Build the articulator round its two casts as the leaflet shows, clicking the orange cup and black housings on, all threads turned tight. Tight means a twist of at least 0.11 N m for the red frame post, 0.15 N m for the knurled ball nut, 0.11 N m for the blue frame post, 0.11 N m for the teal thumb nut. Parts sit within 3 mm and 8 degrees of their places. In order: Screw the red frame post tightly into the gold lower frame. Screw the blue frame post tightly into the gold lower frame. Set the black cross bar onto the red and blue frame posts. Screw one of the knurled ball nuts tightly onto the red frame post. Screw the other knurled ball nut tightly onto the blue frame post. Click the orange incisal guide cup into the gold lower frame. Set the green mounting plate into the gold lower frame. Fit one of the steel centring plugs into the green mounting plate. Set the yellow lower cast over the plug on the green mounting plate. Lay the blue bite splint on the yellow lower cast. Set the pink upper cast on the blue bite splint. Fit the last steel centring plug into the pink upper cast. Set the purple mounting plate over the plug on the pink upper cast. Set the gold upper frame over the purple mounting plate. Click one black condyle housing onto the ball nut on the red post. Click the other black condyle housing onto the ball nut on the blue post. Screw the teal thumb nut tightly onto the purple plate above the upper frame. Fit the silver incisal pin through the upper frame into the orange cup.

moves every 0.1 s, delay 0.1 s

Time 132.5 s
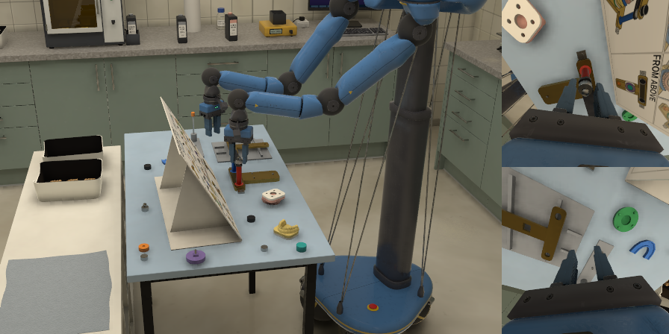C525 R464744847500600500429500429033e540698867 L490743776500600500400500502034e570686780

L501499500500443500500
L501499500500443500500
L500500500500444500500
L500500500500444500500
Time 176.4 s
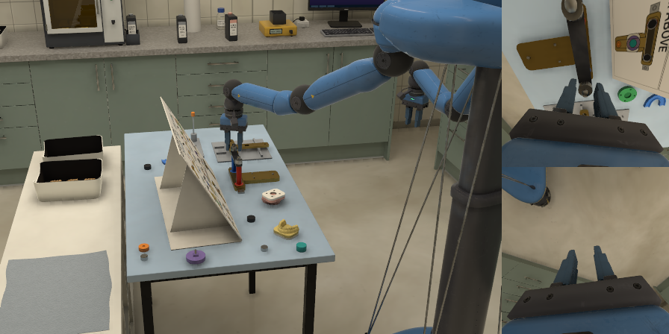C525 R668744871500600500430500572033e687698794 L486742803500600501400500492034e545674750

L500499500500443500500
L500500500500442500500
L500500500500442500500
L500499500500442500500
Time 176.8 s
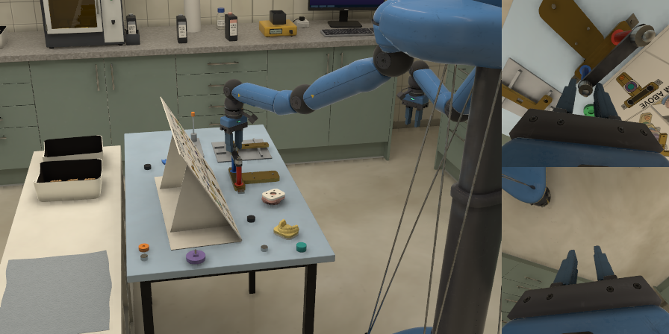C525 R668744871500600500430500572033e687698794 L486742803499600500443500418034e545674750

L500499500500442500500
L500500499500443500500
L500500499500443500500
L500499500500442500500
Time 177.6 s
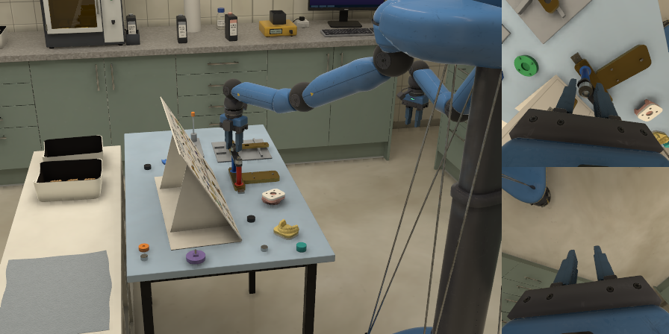C525 R668744871500600500430500572033e687698794 L486742803501600499592499462034e544672751

L500500499500443501500
L501500500501442500500
L500500500501445500500
L500500500500465500500
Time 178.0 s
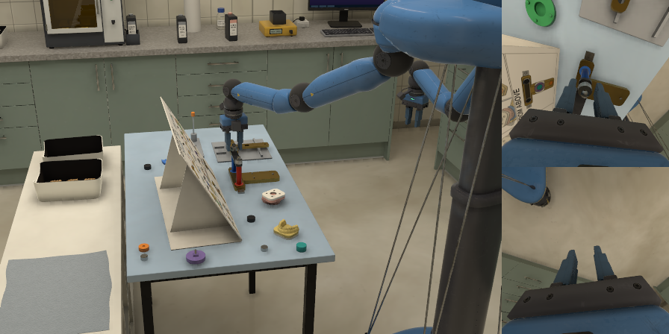C525 R668744871500600500430500572033e687698794 L486742803501600500589499546034e544673750

L500499500500487500500
hold
hold
L501500499500501500466
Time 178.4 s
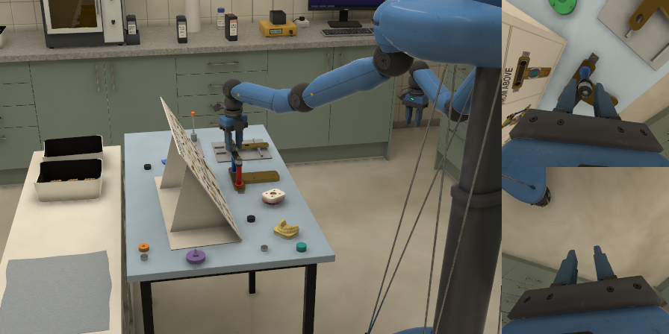C525 R668744871500600500430500572033e687698794 L486742804501600500583499556034e544673750

hold
L500500500
hold
hold
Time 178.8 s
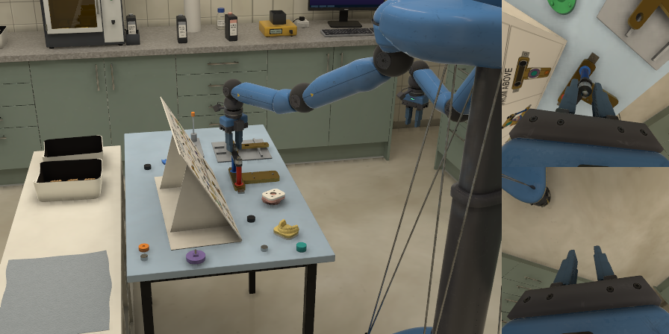C525 R668744871500600500430500572033e687698794 L486742803501600500583499556024e544673750

hold
L501500500500502500500
L501500500500522500500
L501500500500545500500
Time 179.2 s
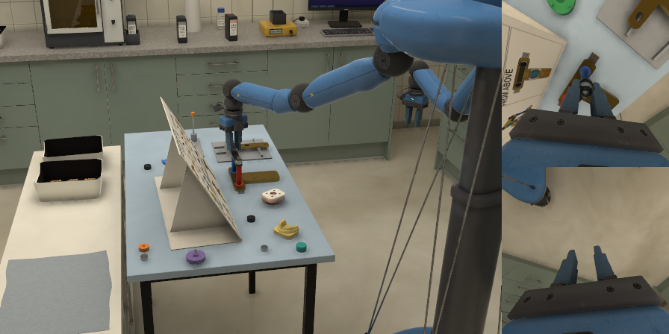C525 R668744871500600500430500572033e687698794 L486742803500600500590500543024e544673750

L501500500500555500500
L501500500500558500500
L501500500500558500500
L500500500500558500500
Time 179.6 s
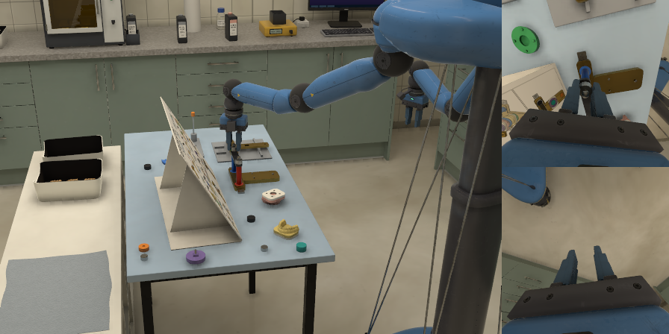C525 R668744871500600500430500572033e687698794 L486742803500600500595500469024e545673750

L500500500500558500500
L500500500500558500500
L500500500500558500500
L500500500500558500500
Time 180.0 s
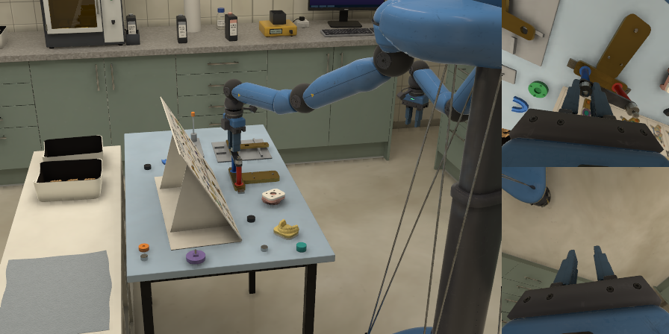C525 R668744871500600500430500572033e687698794 L486742803500600500525500403024e545673750

L500500500500558500500
L500500500500557500500
L500500500500557500500
L500500501500558500500
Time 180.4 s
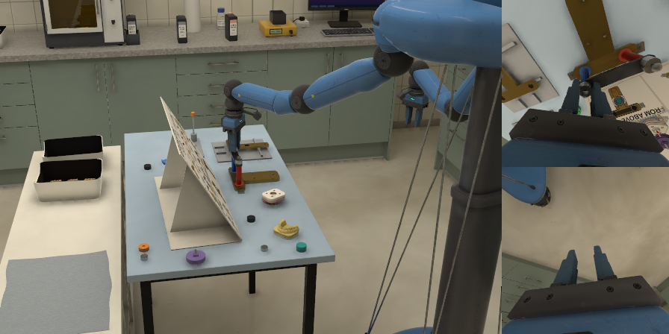C525 R668744871500600500430500572033e687698794 L486742803500600500441500419024e545674750

L500500501500558500500
L500500501500558500500
L500500501500558500500
L500500501500558500500
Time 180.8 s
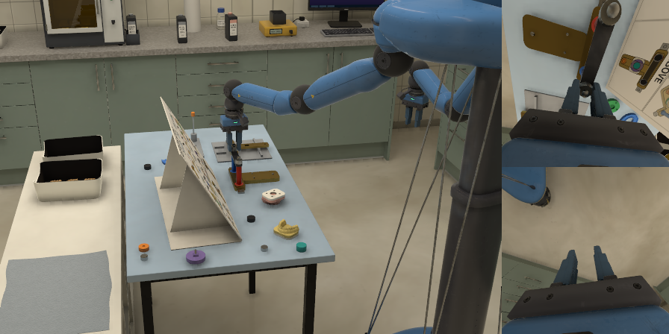C525 R668744871500600500430500572033e687698794 L486742803500600500400500496024e545674750

L501500501500558500500
L501500501500558500500
L501500501500558500500
L501500501500558500500
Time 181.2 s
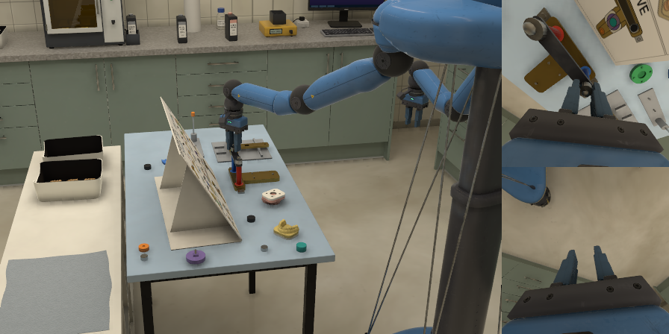C525 R668744871500600500430500572033e687698794 L486742803500600501434499575024e545674750

L501500501500558500500
L502500501500558500500
L502500501500558500500
L502500501499555500500
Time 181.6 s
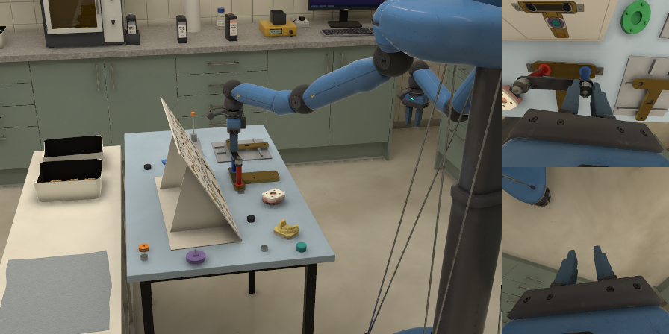C525 R668744871500600500430500572033e687698794 L485742803500600501517499598024e545674750

L502500500499536500500
L502500500500513499500
hold
hold
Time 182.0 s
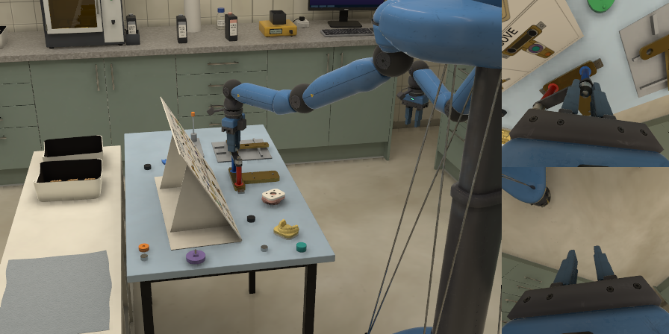C525 R668744871500600500430500572033e687698794 L485742803500600500548500588024e544673750

L502500500500500500510
hold
hold
hold
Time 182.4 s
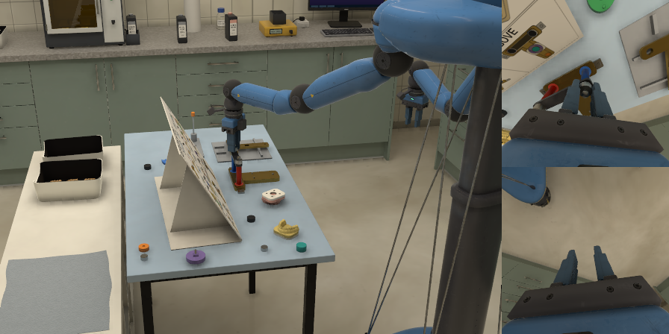C525 R668744871500600500430500572033e687698794 L486742803500600500548500588026e545674750

hold
hold
L500499500500489500500
L499499500500467500500
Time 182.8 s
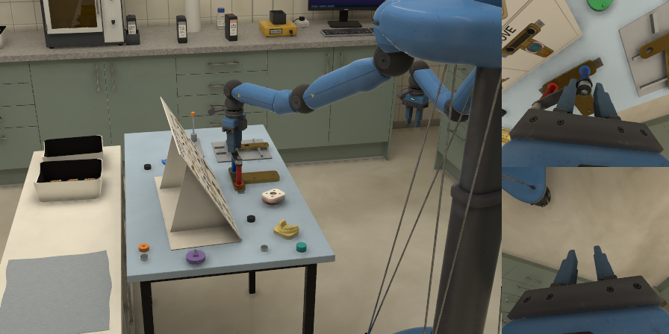C525 R668744871500600500430500572033e687698794 L486742803500600500542500591034e545674750

L500500500500452500500
L500500499500447500500
L500500499500446500500
L500499500500446500500
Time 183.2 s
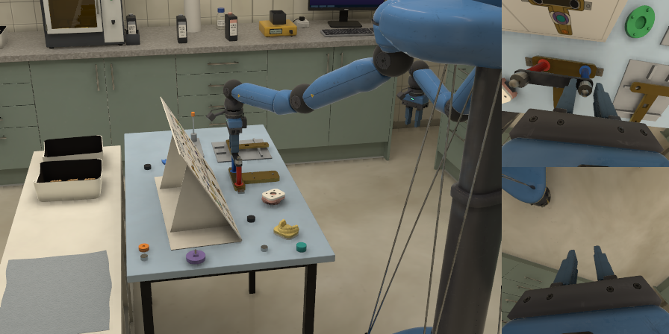C525 R668744871500600500430500572033e687698794 L486742803500600500475500597034e545674750

L501499500500446500500
L501500500500447500500
L500500500500447500500
L500499500500446500500
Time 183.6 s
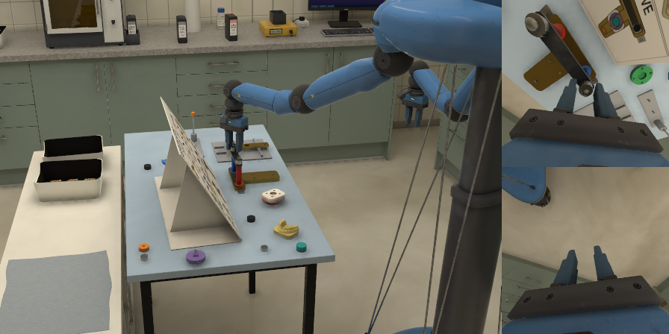C525 R668744871500600500430500572033e687698794 L486742803500600500408500538034e545674750

L500499500500446500500
L500500499500446500500
L500500499500447500500
L500500500500447500500
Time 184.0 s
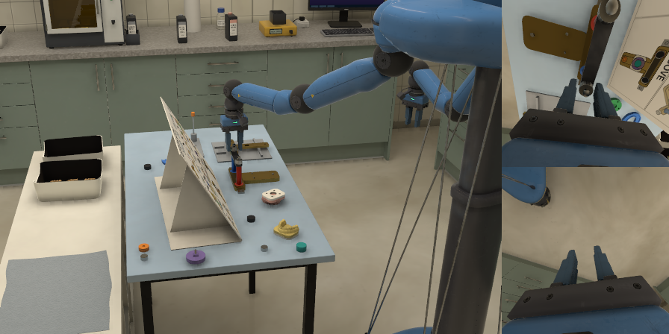C525 R668744871500600500430500572033e687698794 L486742803500600500409500457034e545674750

L500499500500446500500
L500499500500446500500
L500500499500447500500
L500500500500447500500
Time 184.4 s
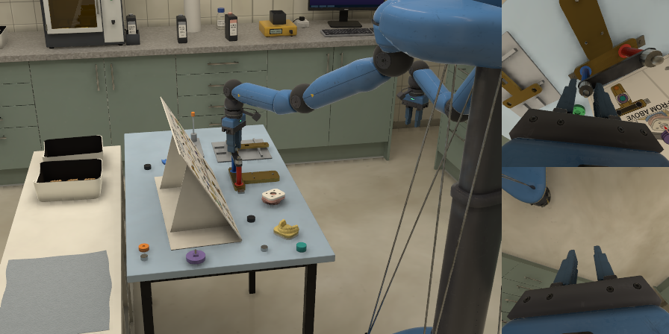C525 R668744871500600500430500572033e687698794 L486742803500600500461500408034e545673750

L500500500500446500500
L500499500500446500500
L501500499500446500500
L501500499500447501500
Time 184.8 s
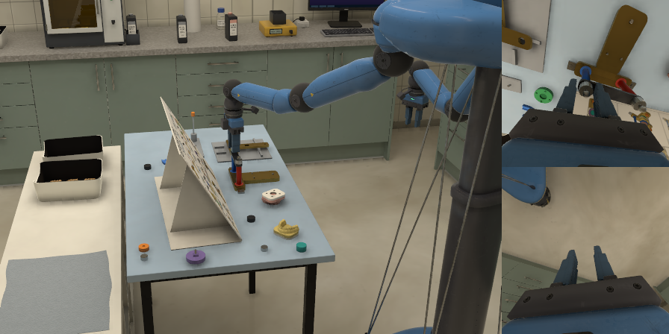C525 R668744871500600500430500572033e687698794 L486742803500600500550500414034e545673750

L500500500500447501500
L500499500500446500500
L500499500500446500500
L500500499500446500500
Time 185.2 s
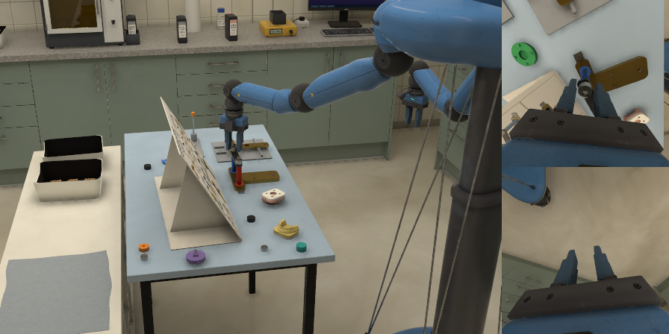C525 R668744871500600500430500572033e687698794 L486742803500600499598500479034e544673750

L500500500500447501500
L500500500500447501500
L501499500500457500500
L500499499500478500500
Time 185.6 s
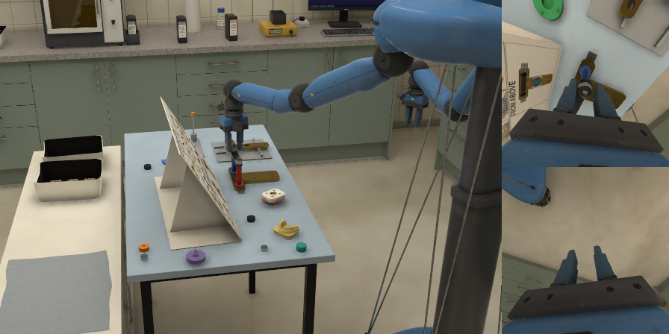C525 R668744871500600500430500572033e687698794 L486742803500600499585500552034e545673750

hold
L500500500
hold
L501500500500500500466
hold
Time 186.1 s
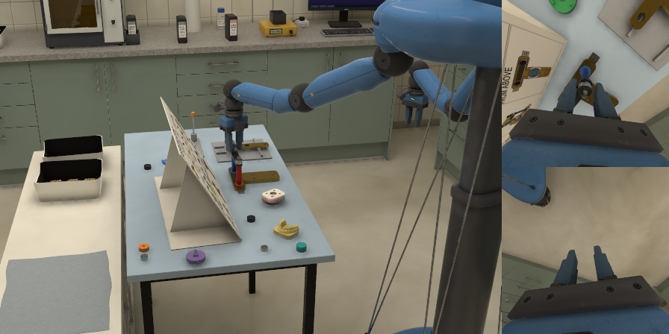C525 R668744871500600500430500572033e687698794 L486742803500600499583500556034e544673750

hold
hold
L500499500
hold
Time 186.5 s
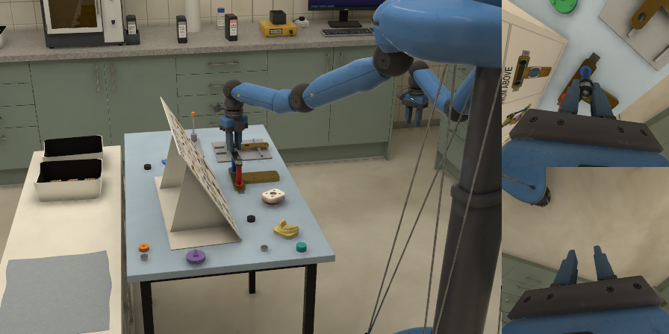C525 R668744871500600500430500572033e687698794 L486742803500600499582500557024e545673750

L501499500500511500500
L501499500501535500500
L501499500500552499500
L501499500500557499500
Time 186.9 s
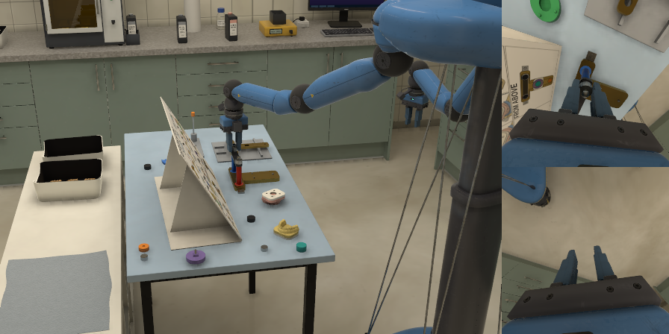C525 R668744871500600500430500572033e687698794 L486742803500600499599500514024e545673750

L501499500500558499500
L501499500500558500500
L501499500500558499500
L501499500500558499500
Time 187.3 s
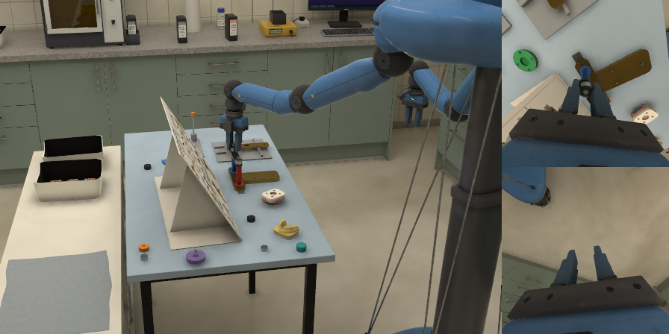C525 R668744871500600500430500572033e687698794 L486742803499600500573500431024e545674750

L501499500500557499500
L501499500500558499500
L501499500500558499500
L501499501500558500500
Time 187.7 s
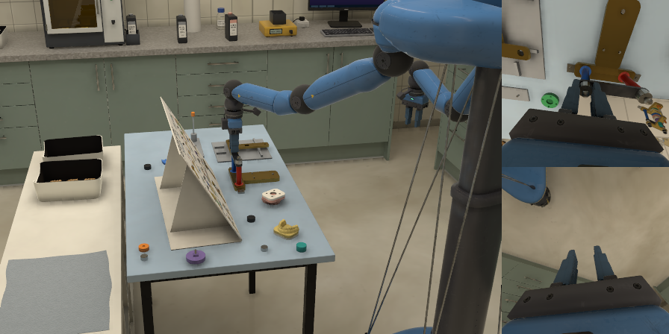C525 R668744871500600500430500572033e687698794 L486743803500600500492500400024e545674750

L501499501500558500500
L501499501500558500500
L501499501500558500500
L501499501500558500500
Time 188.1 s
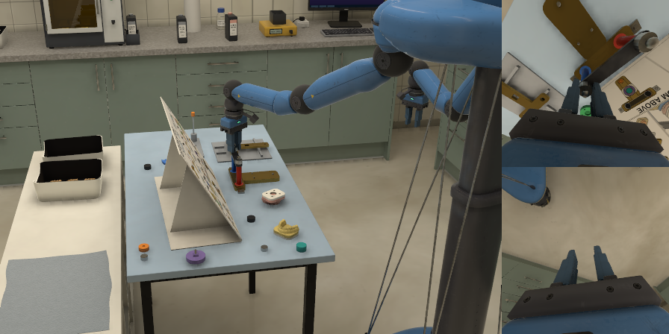C525 R668744871500600500430500572033e687698794 L486743803500600501417500444024e545674750

L501500501500558500500
L501500501500558500500
L501500501500558500500
L501500501500558500500
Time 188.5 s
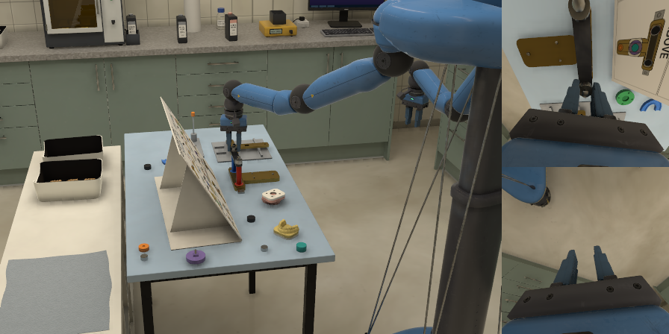C525 R668744871500600500430500572033e687698794 L486743803500600500404500529024e545674750

L501500501500558500500
L501500501500558500500
L501500501500558500500
L501500501500558500500
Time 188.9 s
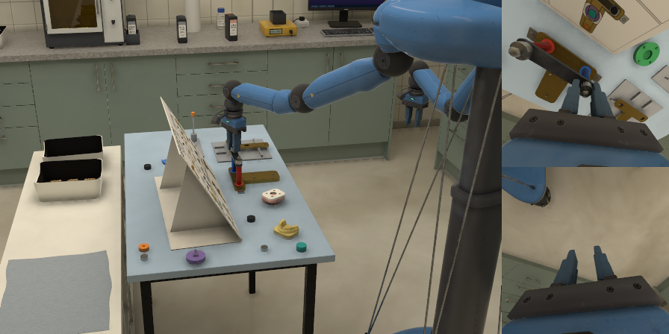C525 R668744871500600500430500572033e687698794 L486743803500600500462500593024e544673750

L501500501500558500500
L501500501500558500500
L501500501500546500500
L501500500500523500500
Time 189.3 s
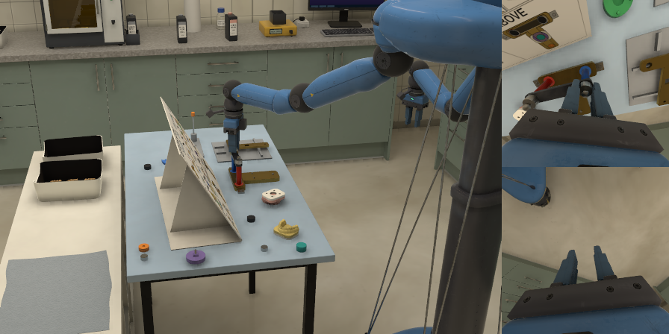C525 R668744871500600500430500572033e687698794 L486743803500600500542500591024e544673750

hold
L501500501500501500500
hold
hold
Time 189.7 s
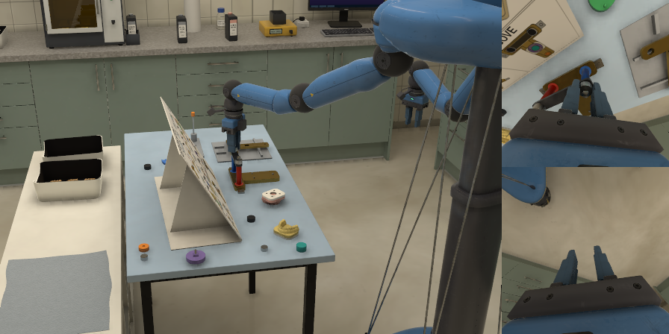C525 R668744871500600500430500572033e687698794 L486743803500600500548500588024e544673750

L501500500500500500510
hold
hold
hold
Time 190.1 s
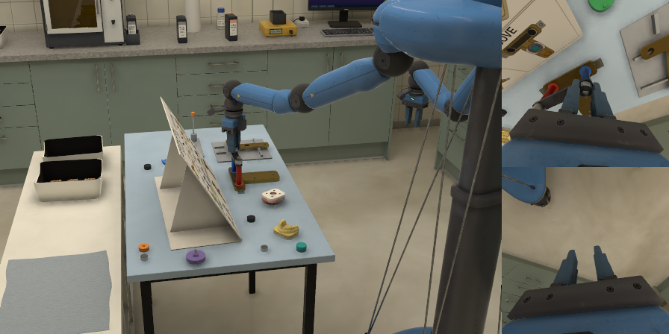C525 R668744871500600500430500572033e687698794 L486743803500600500548500588026e545673750

hold
L500499500
L500499500500489500500
L500500500500467500500
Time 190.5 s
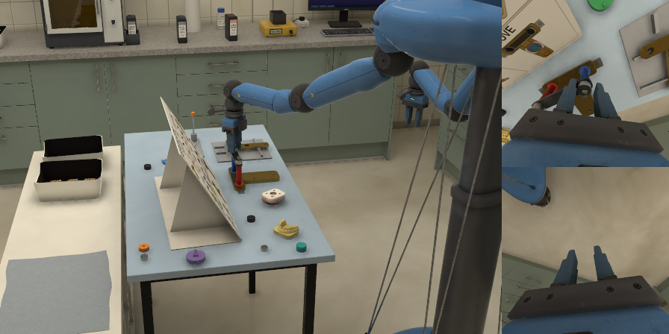C525 R668744871500600500430500572033e687698794 L486743803500600500541500591034e545673750

L500500500500452500500
L500499500500447500500
L500499499500447500500
L500500499500447501500
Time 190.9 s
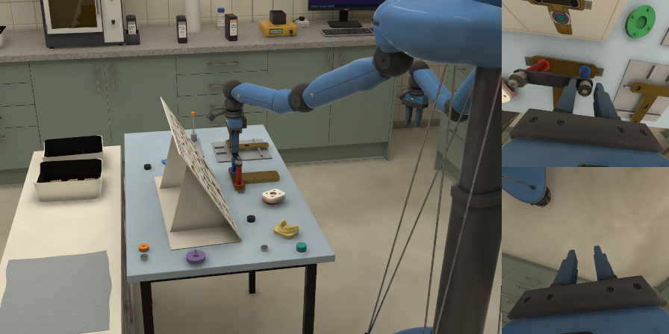C525 R668744871500600500430500572033e687698794 L486743803501600500475500597034e544673750

L500500500500446501500
L500499500500446500500
L500499500500446500500
L500500500500447500500
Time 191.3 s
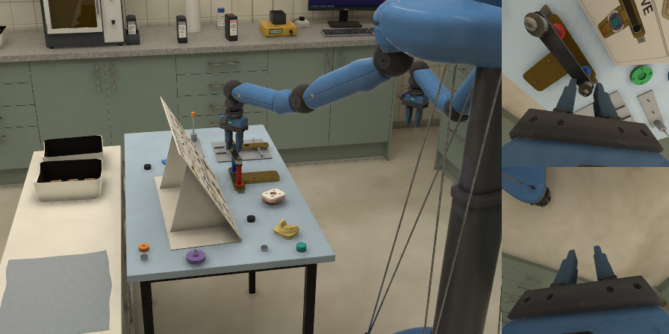C525 R668744871500600500430500572033e687698794 L486743803500600500407500538034e545673750

L500500500500447500500
L500499499500446500500
L501499499500446500500
L501500500500447500500
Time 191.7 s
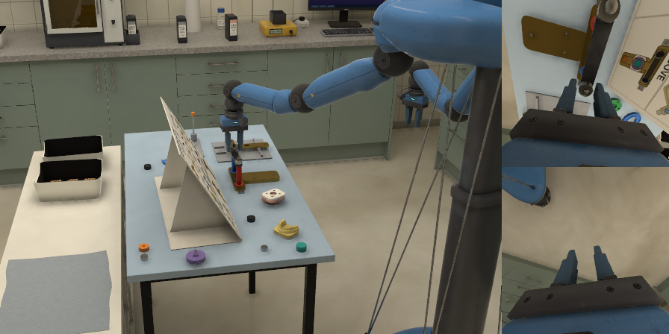C525 R668744871500600500430500572033e687698794 L486743803500600500406500467034e545673750

L500500500500447500500
L500499500500446500500
L500500500500446500500
L500500500500446501500
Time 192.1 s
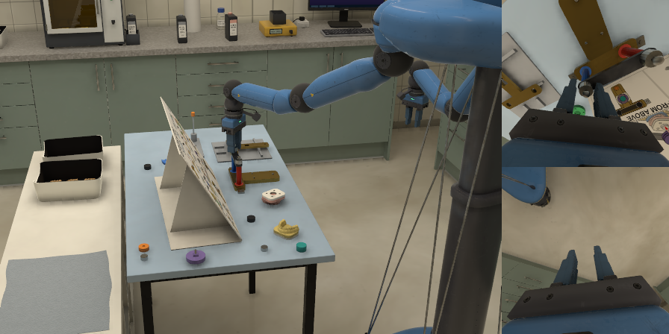C525 R668744871500600500430500572033e687698794 L486743803500600500470500405034e544673750

L500499499500446501500
L500499499500447500500
L500500500501447500500
L500500500501446500500
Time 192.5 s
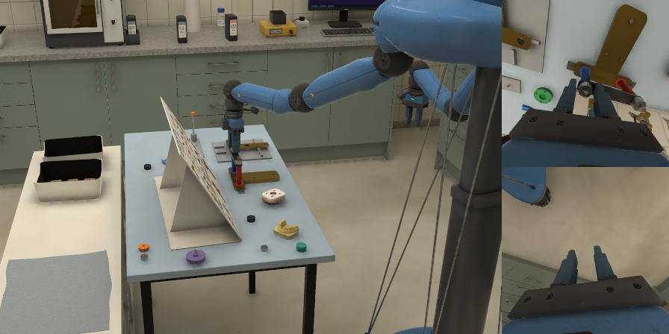C525 R668744871500600500430500572033e687698794 L486743803500600500550500413034e545673750

L500500499500446500500
L500499500500447500500
L501500500500447500500
L501500500500446500500
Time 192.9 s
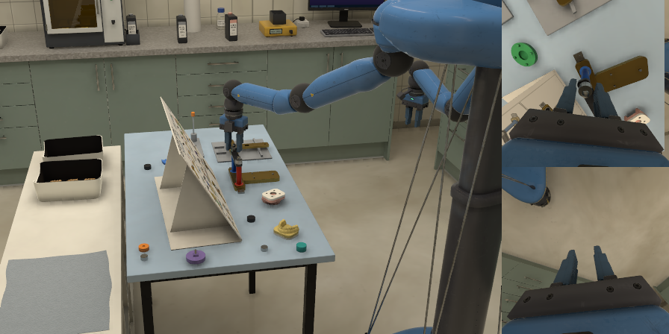C525 R668744871500600500430500572033e687698794 L486743803500600500598500478034e545673750

L500500500500446500500
L500499500500447500500
L500499500500457501500
L500500500500478501500
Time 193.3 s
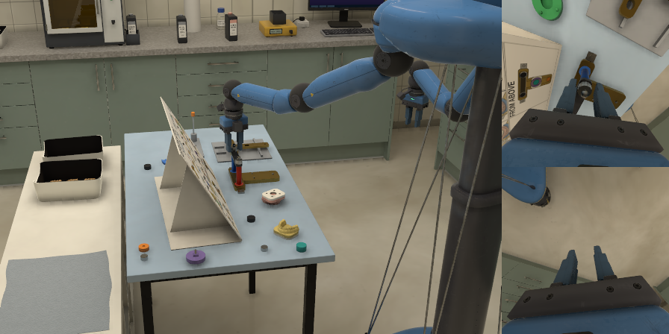C525 R668744871500600500430500572033e687698794 L486743803500600500585500552034e545673750

hold
hold
L500499499500500500466
hold
hold
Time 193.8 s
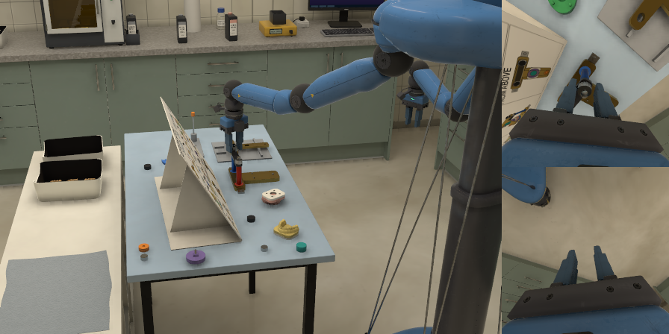C525 R668744871500600500430500572033e687698794 L486743803500600500582500557034e545674750

hold
hold
hold
L501500500500503500500
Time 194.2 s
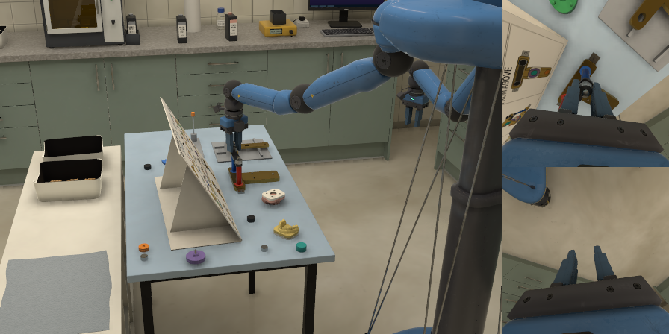C525 R668744871500600500430500572033e687698794 L486743803500600500582500557024e545674750

L501500500500523500500
L501500500500546499500
L501500500500556499500
L501500500500557500500
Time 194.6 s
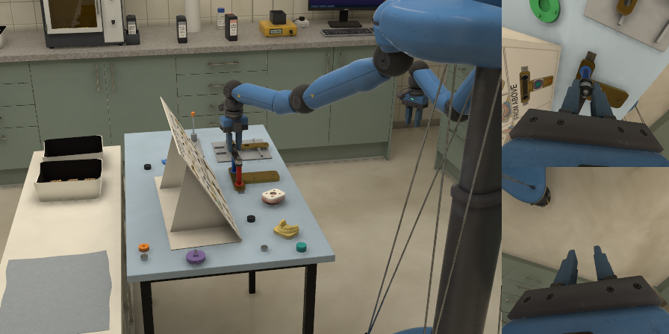C525 R668744871500600500430500572033e687698794 L486743803500600500599500513024e545674750

L501500500500557500500
L501499500500558499500
L501499500499558499500
L501499500499558500500
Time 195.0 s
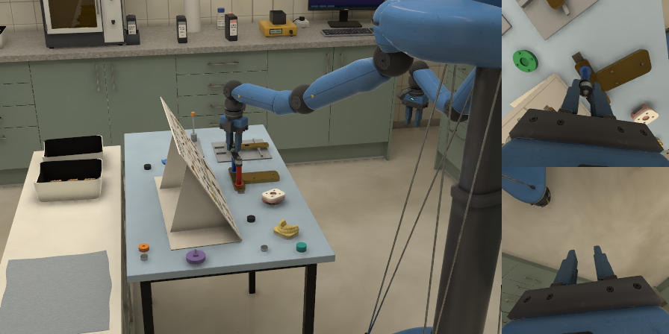C525 R668744871500600500430500572033e687698794 L486743803500600500572500431024e545674750

L501499500500558500500
L500499500500558499500
L500499500500558499500
L501499500500558500500
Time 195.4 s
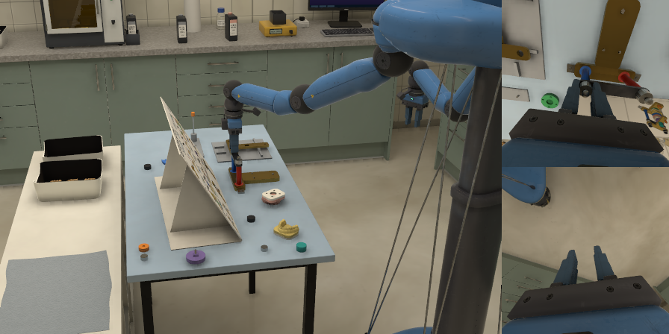C525 R668744871500600500430500572033e687698794 L486743803500600500492500400024e545673750

L501499500500557500500
L500499500500558500500
L500499500500558500500
L500499500500558500500
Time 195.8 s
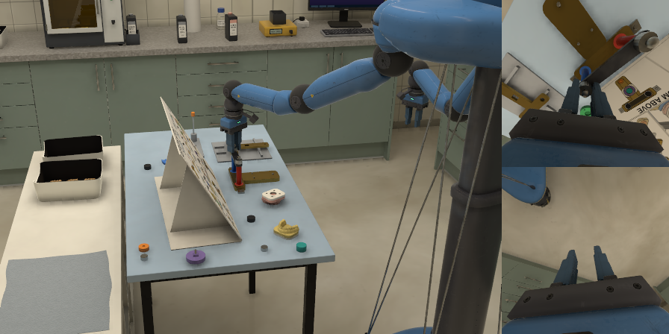C525 R668744871500600500430500572033e687698794 L486743803500600500424500435024e545674750

L500499500500558500500
L500499500500558500500
L501499500500558500500
L501499500500558500500
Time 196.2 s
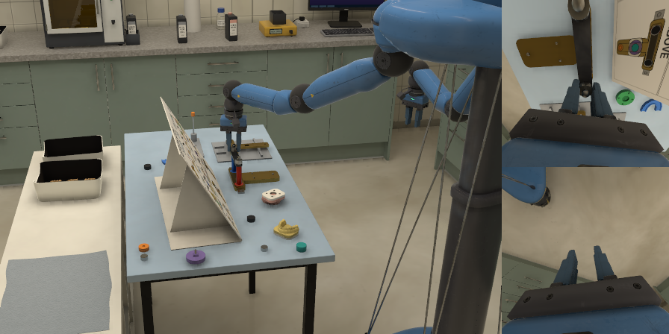C525 R668744871500600500430500572033e687698794 L486743803500600500404500529024e545674750

L500499500500558500500
L500499500500558500500
L501499500500558500500
L501499500500557500500
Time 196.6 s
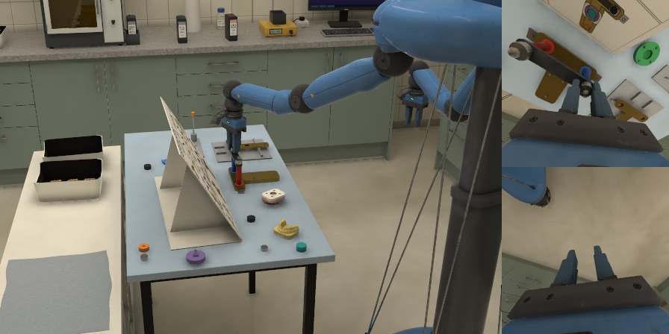C525 R668744871500600500430500572033e687698794 L486743803500600500463500593024e545674750

L500499500500558500500
L500499500500556500500
L501499500500536500500
hold
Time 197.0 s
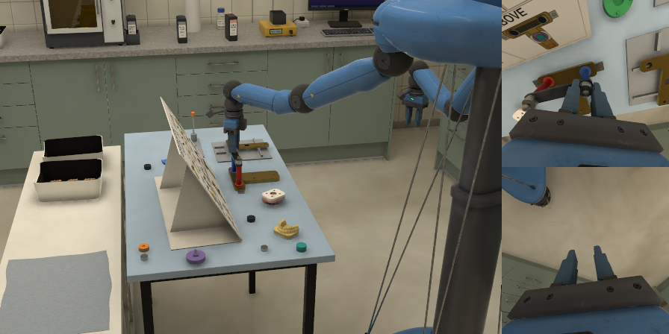C525 R668744871500600500430500572033e687698794 L486743803500600500538500593024e545673750

hold
L500499500500500500500
hold
hold
